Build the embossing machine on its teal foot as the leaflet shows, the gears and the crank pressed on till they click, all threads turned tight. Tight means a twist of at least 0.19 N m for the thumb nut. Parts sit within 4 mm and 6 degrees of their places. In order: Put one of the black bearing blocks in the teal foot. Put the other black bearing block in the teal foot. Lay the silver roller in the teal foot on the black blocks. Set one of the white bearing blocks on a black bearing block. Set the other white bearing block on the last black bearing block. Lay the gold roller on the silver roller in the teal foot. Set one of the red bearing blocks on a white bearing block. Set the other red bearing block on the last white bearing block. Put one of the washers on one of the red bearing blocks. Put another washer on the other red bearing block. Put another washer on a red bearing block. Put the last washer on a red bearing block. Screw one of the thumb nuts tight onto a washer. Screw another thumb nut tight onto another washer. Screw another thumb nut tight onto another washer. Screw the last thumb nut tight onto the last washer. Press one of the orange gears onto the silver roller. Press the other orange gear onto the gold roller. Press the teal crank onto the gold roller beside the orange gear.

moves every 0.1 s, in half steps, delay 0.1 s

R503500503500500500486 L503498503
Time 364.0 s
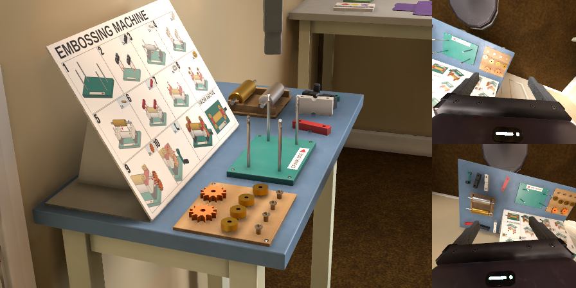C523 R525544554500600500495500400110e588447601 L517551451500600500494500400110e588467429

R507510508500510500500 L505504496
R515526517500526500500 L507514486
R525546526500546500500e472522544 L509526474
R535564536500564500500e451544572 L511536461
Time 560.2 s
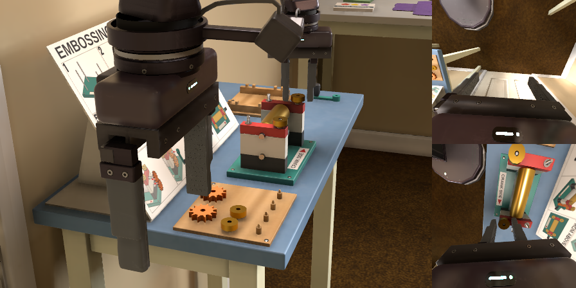C523 R535597525500600500401500510033e601495542 L490564357500600500465500406110e553474320

R501498502500500500484
hold
R503500500
hold
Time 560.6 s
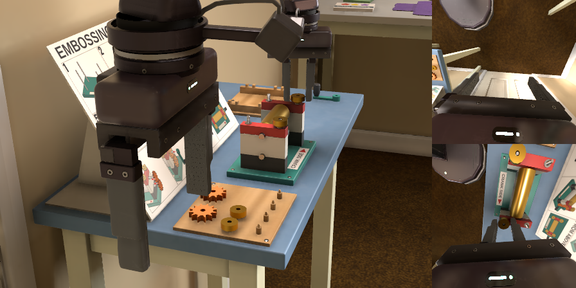C523 R535596525500600500400500510023e601495542 L490564357500600500465500406110e553474320

R503500500
hold
R503500500498508501492
R503500500498546501500
R503500500500586500500
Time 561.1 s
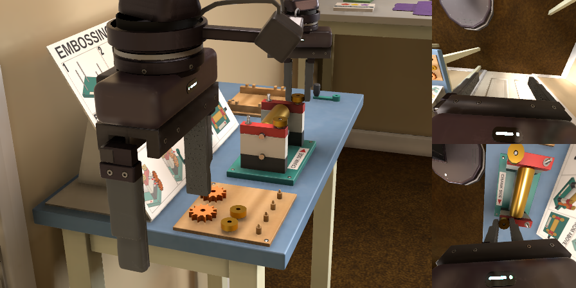C523 R535596525500600500401500517023e601496542 L490564357500600500465500406110e553474320

R503500500500604500500
R503500500500608500500
R503500500500608500500
R503500500500608500500
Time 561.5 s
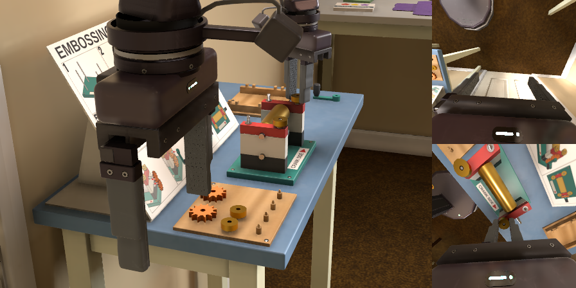C523 R535597525500600500442500582023e602500544 L490564357500600500465500406110e553474320

R503500500500608500500e498510501
R503500500500606500500
R503500500500608500500
R503500500500608500500e497504500
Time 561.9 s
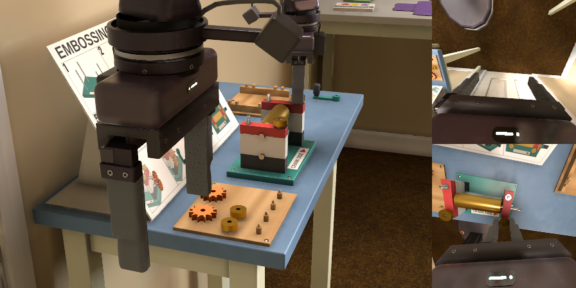C523 R535597525500600500520500598023e603503544 L490564357500600500465500406110e553475320

R503500500500608500500e495494497
R503500500500608500500
R503500500500608500500e492504497
R503500500500606500500e495494497
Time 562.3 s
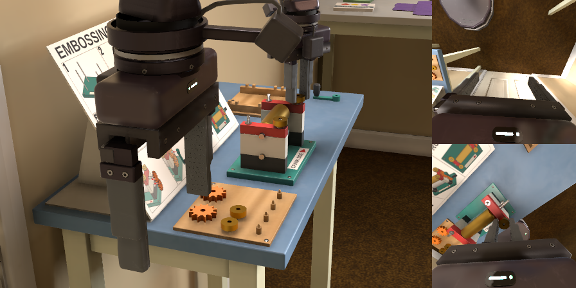C523 R535597525500600500586500551023e603504545 L490564357500600500465500406110e553475320

R503500500500608500500
R503500500500608500500e492502497
R503500500500608500500e490498495
R503500500500608500500
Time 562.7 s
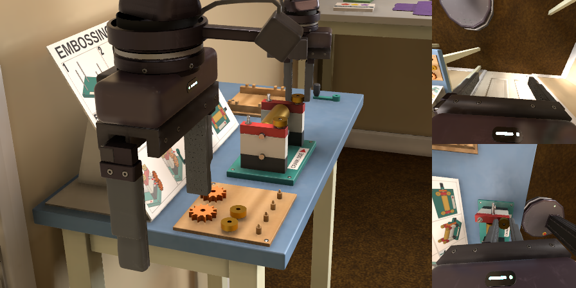C523 R535597525500600500596500472023e603503545 L490564357500600500465500406110e553475320

R503500500500608500500e496500498
R503500500500608500500e495492497
R502500499500608500500
R502500499500608500500e497504500
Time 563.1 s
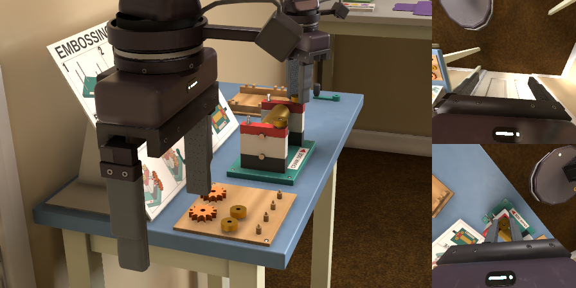C523 R535597525500600500544500410023e603503544 L490564357500600500465500406110e553475320

R503500500500608500500e496500498
R503500500500606500500
R503500500500608500500e498510501
R503500500500604500500
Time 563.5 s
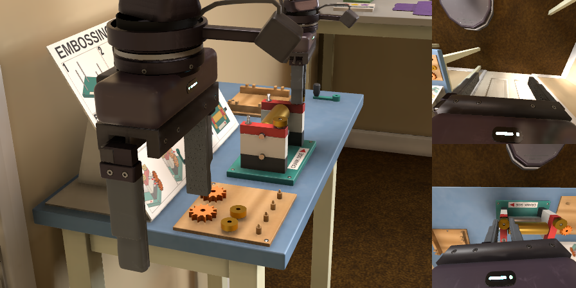C523 R535597525500600500465500407023e603504545 L490564357500600500465500406110e553475320

R503500500500578500500
R503500500500548500500
R503500500500522500500
hold
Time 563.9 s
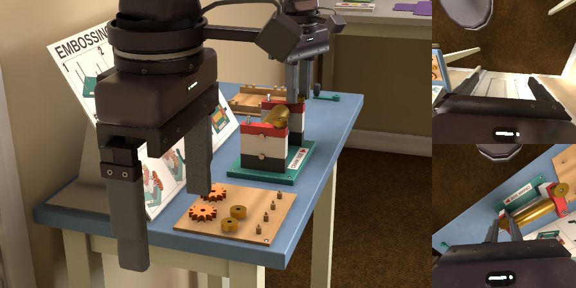C523 R535597525500600500423500436023e603507545 L490564357500600500465500406110e553475320

hold
hold
hold
R503500500500500500510
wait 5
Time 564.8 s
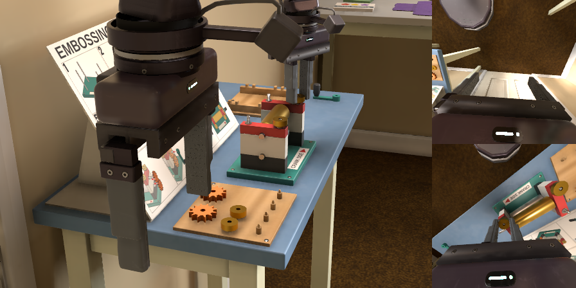C523 R535597525500600500423500437030e603507545 L490564357500600500465500406110e553475320

R500498500500476500500
R502498499500432500500e495490497
R503498500498402501500
R503498500498394501500e492484494
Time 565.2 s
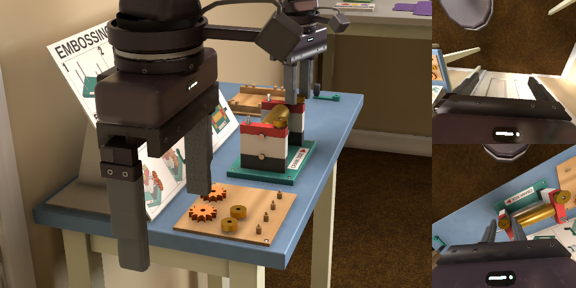C523 R535597525501600500440500420033e603506545 L490564357500600500465500406110e553475320

R503500500500392500500
R500498500501392502500
R503498500500392500500e492484494
R503498500500394500500
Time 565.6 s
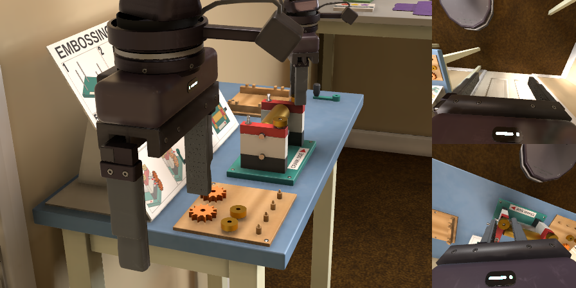C523 R535597525500600500518500402033e602503544 L490564357500600500465500406110e553475320

R503498500500392500500
R503500500500392500500e493480492
R500500500500394500500
R501498502500394500500
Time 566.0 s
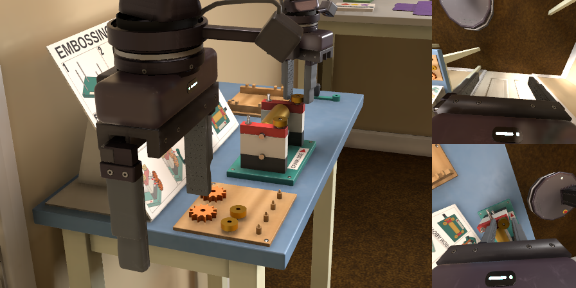C523 R536597525500600500584500446033e602499543 L490564357500600500465500406110e553475320

R503498500500392500500e496500498
R504498499498392501500
R503500500498392501500e498508501
R503498500501392502500
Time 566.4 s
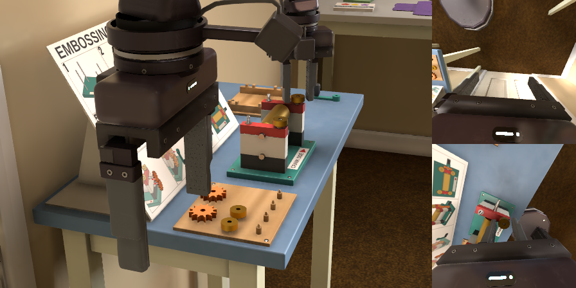C523 R535597525500600500597500525033e601497543 L490564357500600500465500406110e553475320

R503500500501392502500
R500498500500392500500e496500498
R502498499500392500500
R503500500500392500500e497504500
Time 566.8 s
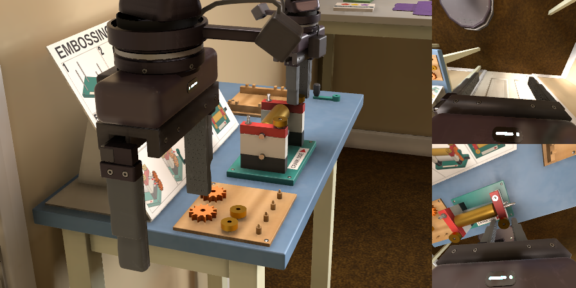C523 R535597525500600500547500588033e601497543 L490564357500600500465500406110e553475320

R503498500500392500500
R503498500500394500500e496500498
R503498500500394500500e497504500
R503500500500392500500
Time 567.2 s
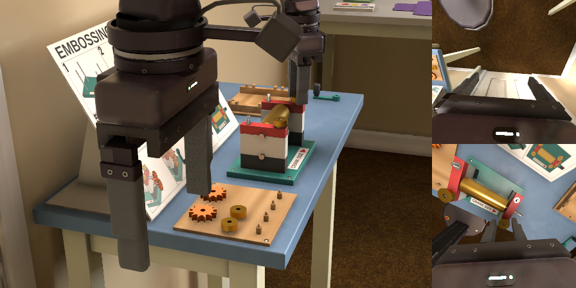C523 R535597525500600500467500594033e601497543 L490564357500600500465500406110e553475320

R501500502500392500500e497502500
R503498500500392500500
R503500500500410500500
R502498499500438500500
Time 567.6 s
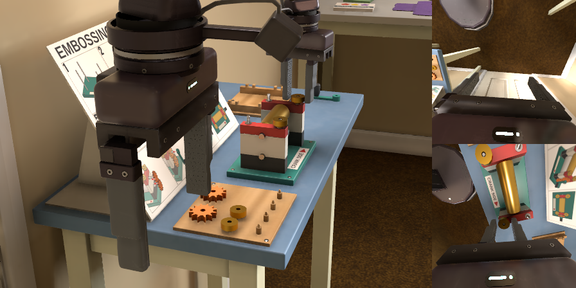C523 R535597525500600500408500540033e602497543 L490564357500600500465500406110e553475320

R502498499500464500500
hold
hold
hold
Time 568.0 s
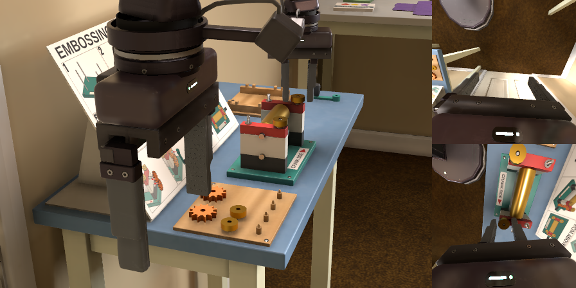C523 R535597525500600500400500510033e601496542 L490564357500600500465500406110e553475320

R504500502500500500484
hold
hold
hold
R503498500
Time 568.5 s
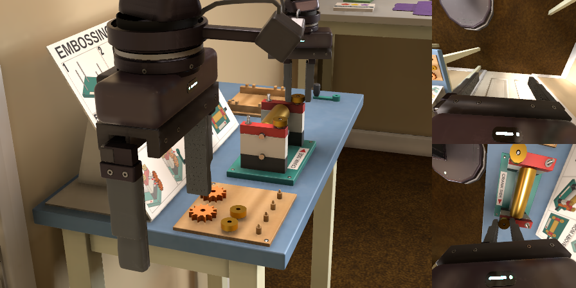C523 R535597525500600500400500509023e601496542 L490564357500600500465500406110e553475320

hold
R503498500500526500492
R503498500500568500500
R503498500500596500500
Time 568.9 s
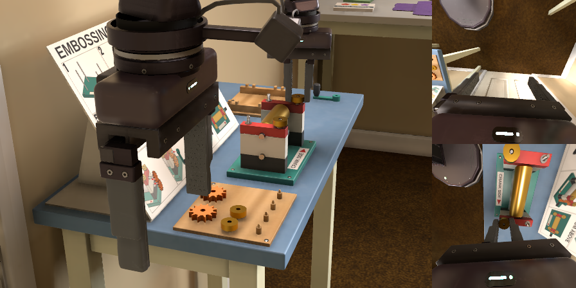C523 R535597525500600500403500525023e601496542 L490564357500600500465500406110e553475320

R503498500500604500500
R503498500500606500500
R503498500500608500500
R503498500500606500500e500512503
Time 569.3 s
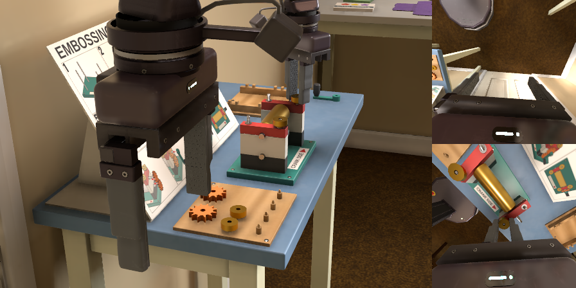C523 R535597525500600500450500586023e602501544 L490564357500600500465500406110e553475320

R503498500500606500500
R503498500500606500500
R503498500500606500500e498510501
R503498500500608500500e495494497
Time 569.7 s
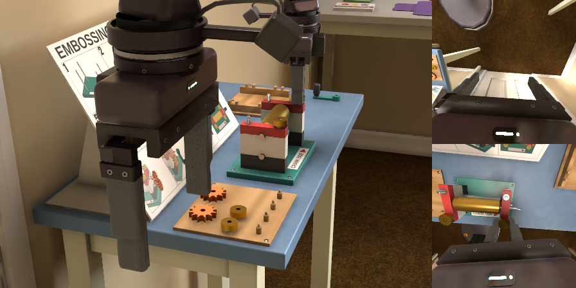C523 R535597525500600500528500596023e603504545 L490564357500600500465500406110e553475320

R503498500500608500500
R503498500500606500500e497506500
R503498500500606500500e495494497
R503498500500606500500
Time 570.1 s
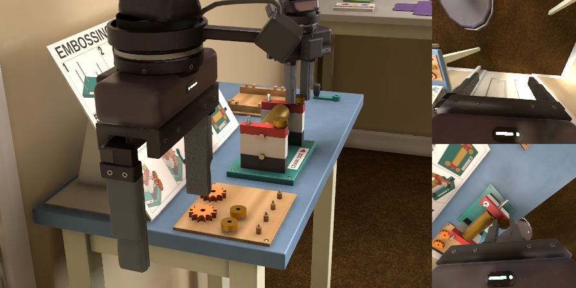C523 R535597525500600500589500545023e603504545 L490564357500600500465500406110e553475320

R503498500500606500500e497506500
R503498500500592500500e495494497
R503498500500564500500
R503498500500538500500
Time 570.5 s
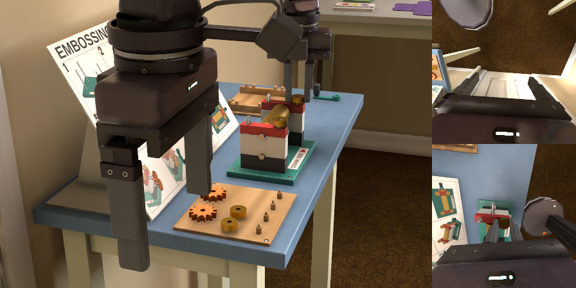C523 R535597525500600500597500477023e603503545 L490564357500600500465500406110e553475320

R503498500500518500500
R503498500500508500500
hold
hold
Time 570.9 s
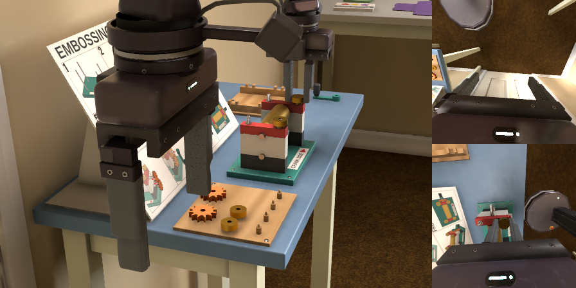C523 R535597525500600500594500467023e603504545 L490564357500600500465500406110e553475320

R503498500500504500510
hold
hold
hold
hold
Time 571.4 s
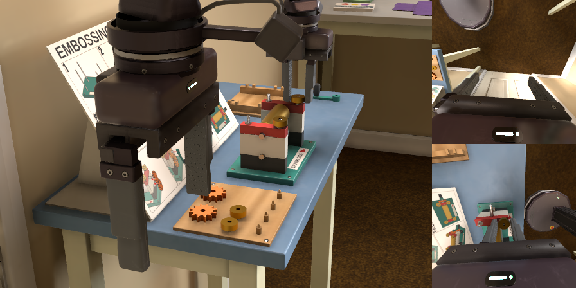C523 R535597525500600500594500466033e603504545 L490564357500600500465500406110e553475320

hold
hold
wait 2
R503482500e496486495
R502460499500498500503e496472493
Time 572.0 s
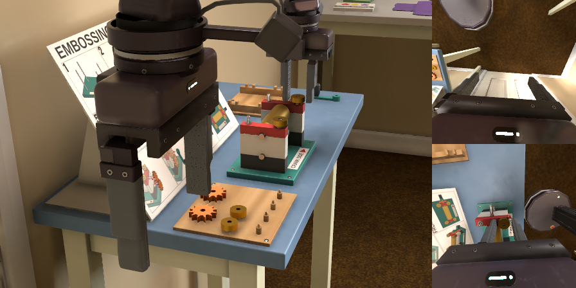C523 R536597525500600500594500465033e603504545 L490564357500600500465500406110e553475320

R498440489500488500500e496460490
R492432475500472500500e487452482
R484456458500448500500e469460474
R475484442500430500500e455476470
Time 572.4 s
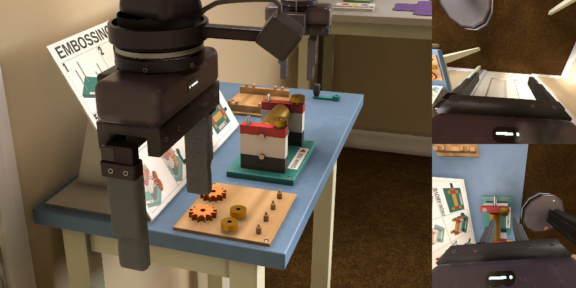C523 R534584521500600500598500481036e603495543 L490564357500600500465500406110e553475320

R472506434500422500500e447486467
R472514432500420500500e447488464
R473516433500420500500
R474516435500420500500
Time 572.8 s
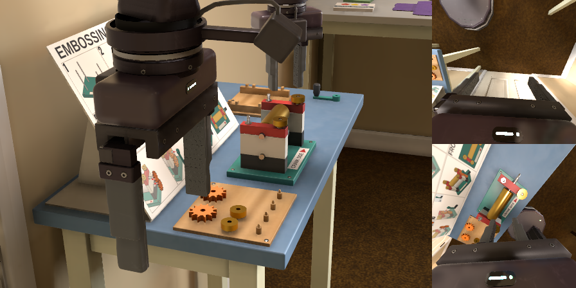C523 R527586507501600500592499539036e593491536 L490564357500600500465500406110e553474320

R474516435498420501500
R473516436498420501500
R473516436498420501500
R473516433498420501500
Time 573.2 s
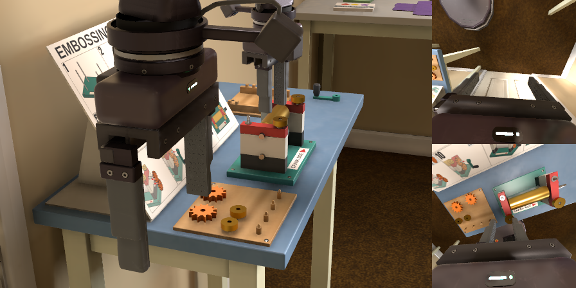C523 R520590492500600500552500586036e582490527 L490564357500600500465500406110e553475320

R472516434501420502500
R473516436501420502500
R474514435498420501500
R474516435498420501500
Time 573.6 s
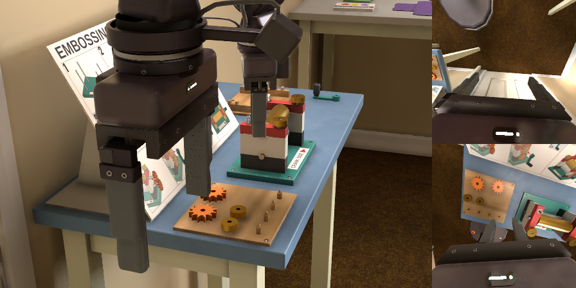C523 R514593477500600501492499600036e572490514 L490564357500600500465500406110e553475320

R473524436500422500500
R474532437500424500500
R479548449498438501500
R485558465498456501500e474548461
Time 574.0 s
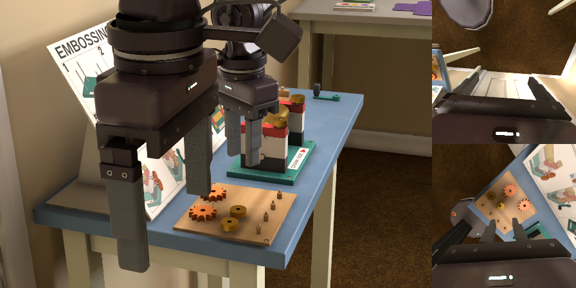C523 R507600462500600500438500579036e564491500 L490564357500600500465500406110e553474320

R494552484498476501500e481552482
R500536497500492500500e490538495
R504518502
hold
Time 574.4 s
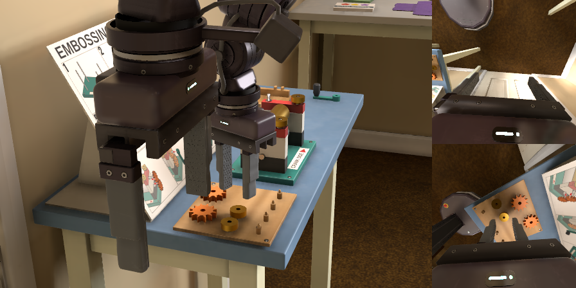C523 R506610459501600500427500568036e560500495 L490564357500600500465500406110e553474320

R503498500
hold
R501502502
R503518503
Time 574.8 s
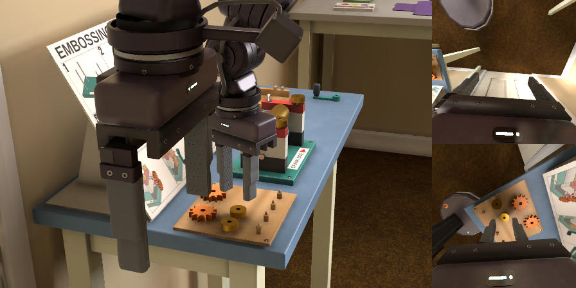C523 R506611459500600500427500568036e560501495 L490564357500600500465500406110e553474320

R504534502498500501500e496530501
R504538502e494542500
R503532503e495536494
R501516502e496518493
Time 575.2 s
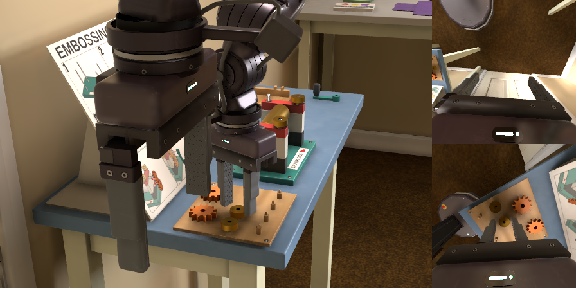C523 R506618459500600499427500568036e559506495 L490564357500600500465500406110e553475320

R503504500e498510491
Re499506498
R504498502501500502481
hold
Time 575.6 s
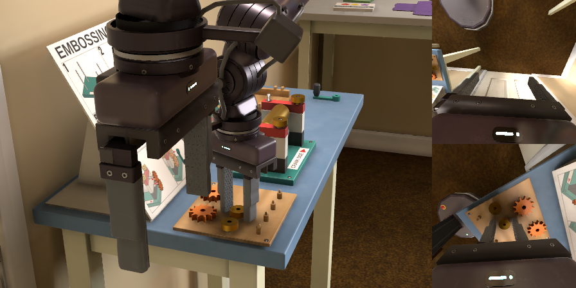C523 R506619459500600500427500568036e559509495 L490564357500600500465500406110e553475320

hold
hold
R503498500
hold
hold
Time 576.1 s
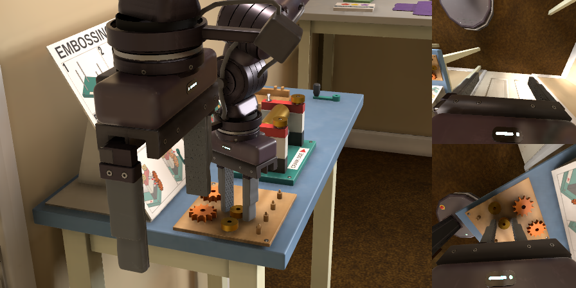C523 R506619459500600500427500568026e559508495 L490564357500600500465500406110e553474320

hold
hold
R501498502500500500492
hold
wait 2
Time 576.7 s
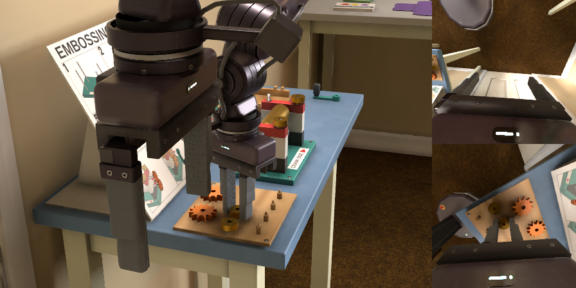C523 R506619459500600500427500568023e559509495 L490564357500600500465500406110e553474320

R504484502
R504466502
R504444505
R505426509500498500500
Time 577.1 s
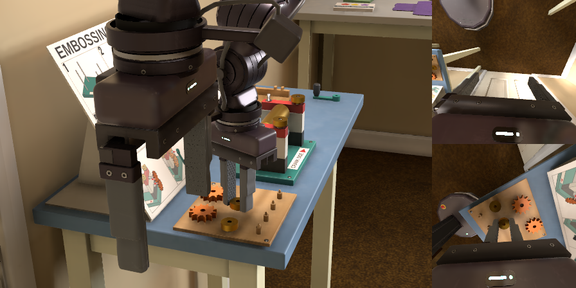C523 R506614459500600500427499568023e559506496 L490564357500600500465500406110e553474320

R507414523499496498500
R512414540499494498500
R517426562500490500500
R522446579500486500500
